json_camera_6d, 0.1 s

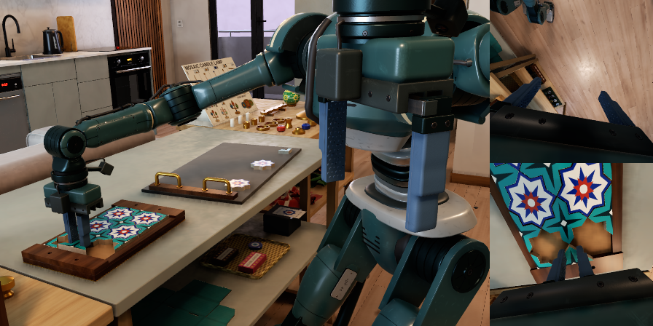R -341 159 1019, 3 95 30, 90 10 -42, 21. L 104 20 406, 3 96 29, 36 26 -89, 110. Base. Camera 479, -3 -96 -29
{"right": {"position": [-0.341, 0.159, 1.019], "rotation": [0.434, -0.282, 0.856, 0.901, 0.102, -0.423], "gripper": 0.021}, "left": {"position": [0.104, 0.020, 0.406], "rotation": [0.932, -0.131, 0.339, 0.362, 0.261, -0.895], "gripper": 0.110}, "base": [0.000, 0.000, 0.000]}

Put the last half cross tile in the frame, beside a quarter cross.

{"right": {"position": [-0.341, 0.163, 1.020], "rotation": [0.434, -0.281, 0.856, 0.901, 0.103, -0.423], "gripper": 0.015}, "left": {"position": [0.104, 0.020, 0.406], "rotation": [0.932, -0.131, 0.339, 0.362, 0.261, -0.895], "gripper": 0.110}, "base": [0.000, 0.000, 0.000]}
